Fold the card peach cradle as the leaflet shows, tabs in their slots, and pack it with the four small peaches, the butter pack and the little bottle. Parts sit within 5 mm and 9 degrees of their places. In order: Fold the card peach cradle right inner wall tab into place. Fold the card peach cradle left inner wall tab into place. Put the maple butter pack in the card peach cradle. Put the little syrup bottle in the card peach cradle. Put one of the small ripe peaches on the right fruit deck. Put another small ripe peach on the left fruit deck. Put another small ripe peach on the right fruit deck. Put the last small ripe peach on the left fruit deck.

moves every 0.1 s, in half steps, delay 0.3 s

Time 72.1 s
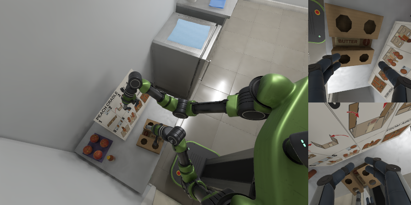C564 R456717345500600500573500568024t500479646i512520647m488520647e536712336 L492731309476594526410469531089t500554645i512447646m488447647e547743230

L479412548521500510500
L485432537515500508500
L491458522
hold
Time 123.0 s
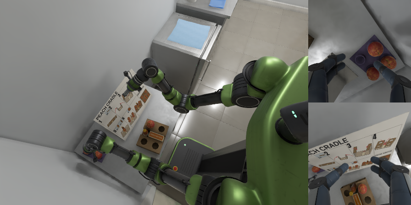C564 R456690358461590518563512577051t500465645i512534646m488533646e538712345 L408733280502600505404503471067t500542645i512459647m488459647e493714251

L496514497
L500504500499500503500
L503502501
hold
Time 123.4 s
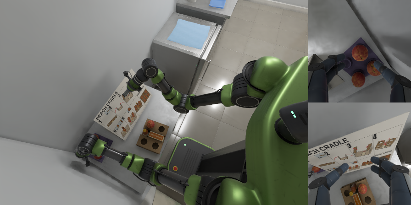C564 R456690358461590518563512577051t500465645i512534646m488533646e538712345 L395739274501600501406501465067t500542645i512459647m488459647e488711250

hold
hold
L504516498t500504500i500496500m500496500
L504536498t500506500i500494500m500494500
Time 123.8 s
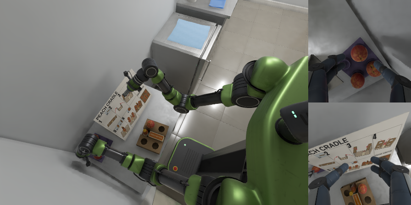C564 R456690358461590518563512577051t500465645i512534646m488533646e538712345 L395740274500600500406500465067t500542645i512459647m488459647e488711250

L504556498m500495500
L504564498
L504562498
L504554500
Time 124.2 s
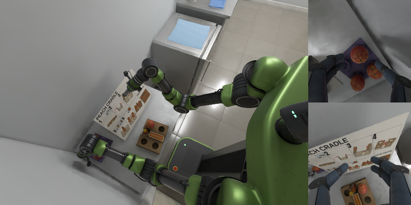C564 R456690358461590518563512577051t500465645i512534646m488533646e538712345 L395744274500600500406500465075t500547645i512455647m488455647e489712250

L503534501
hold
L502504499
hold
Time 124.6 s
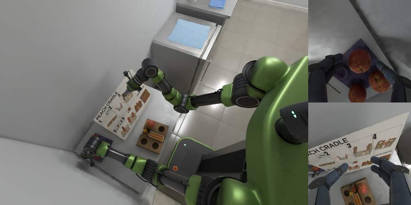C564 R456690358461590518563512577051t500465645i512534646m488533646e538712345 L395753274500600500406500465078t500548645i512453647m488453647e491714249

hold
hold
L502500499t500491500i500508500m500508500
Lt500488500i500512500m500512500
L503502501t500488500i500512500m500512500
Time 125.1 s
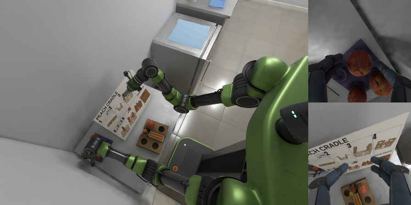C564 R456690358461590518563512577051t500465645i512534646m488533646e538712345 L395755274500600500406500465078t500548645i512453647m488453647e492714249

Li500507500m500507500
Lt500496500
L502498499t500493499i500504499m500504499
L504496498t500491498i500506499m500506499
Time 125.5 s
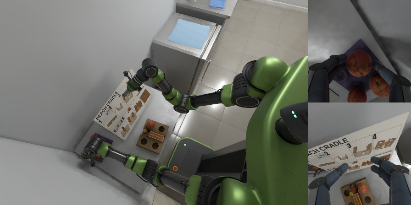C564 R456690358461590518563512577051t500465645i512534646m488533646e538712345 L395755274500600500406500465055t500537646i512464647m488464647e492714248

L504492498
L504482500t500491499i500508499m500507499
L503466501t500492499m500508499
L508444503500502500500
L520426504500504500500
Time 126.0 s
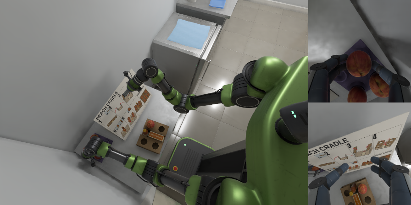C564 R456690358461590518563512577051t500465645i512534646m488533646e538712345 L395755274500600500406500465051t500533645i512466646m488466647e492714248

L551424513500512500500
L584432521500522500500
L613450529499530498500
L628466533499534498500
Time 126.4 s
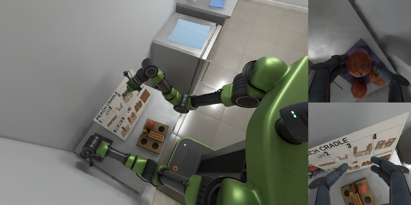C564 R456690358461590518563512577051t500465645i512534646m488533646e538712345 L397746274499600500406500466049t500533645i512467646m488467647e491714249

L636478536499536498500
L638484535499536498500
L638486535499536498500
L638488535499536498500
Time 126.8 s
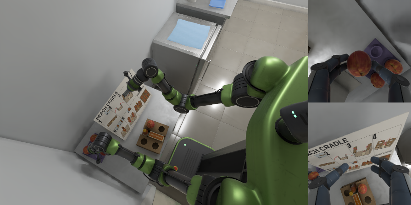C564 R456690358461590518563512577051t500465645i512534646m488533646e538712345 L414739279499600500402499482049t500533645i512467646m488467647e500719248

L638488535499536498500
L638488535500536500500
L638488535501538497500
L638490535501538497500
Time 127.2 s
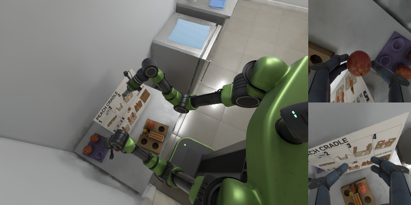C564 R456690358461590518563512577051t500465645i512534646m488533646e538711345 L436736285499600500400499502049t500533645i512467646m488467647e514726246

L635494534501536497500
L626502534499534498500
L596518524499526498500
L561530515
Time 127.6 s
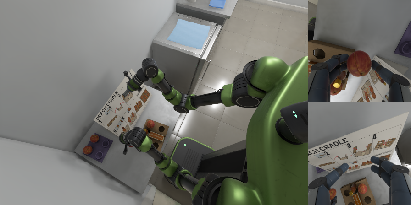C564 R456690358461590518563512577051t500465645i512534646m488533646e538711345 L457735291499600500402499522049t500533645i512467646m488467647e526730243

L530528507
L515518504502504499500
L507508501502502499500
hold
